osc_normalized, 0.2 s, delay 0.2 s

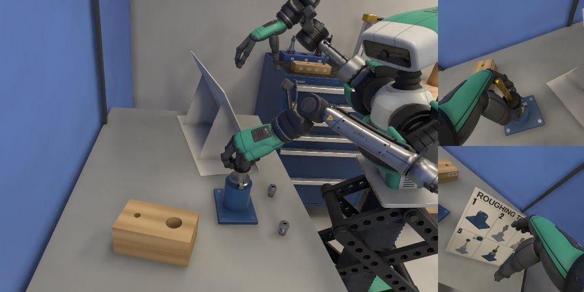R 494 -48 1150, 0 0 -100, 98 21 0, 96, tips 15 -12 123, 21 106 124, 4 106 125, -13 107 122, -28 104 102. L 513 254 994, 9 -34 -93, -96 -29 1, 34, tips 18 -20 124, 24 -68 125, 6 -71 125, -9 -40 61, -20 -39 55. Base. Camera 552 892 1392, 3 -87 -50, -99 -9 11

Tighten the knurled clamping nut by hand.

[0.000, 0.000, 0.000, 0.000, 0.000, 0.000, -1.00, 0.000, 0.000, 0.000, 0.000, 0.000, 0.000, 0.000, 0.000, 0.000, 0.000, 0.000, 0.000, 0.000, 0.000, 0.000, -0.002, -0.005, 0.001, -0.006, -0.007, -0.559, 0.57, -0.011, 0.039, 0.013, 0.000, -0.013, 0.007, -0.002, -0.014, 0.007, -0.006, -0.006, -0.004, -0.003, -0.007, -0.007, 0.000, 0.000, 0.000]
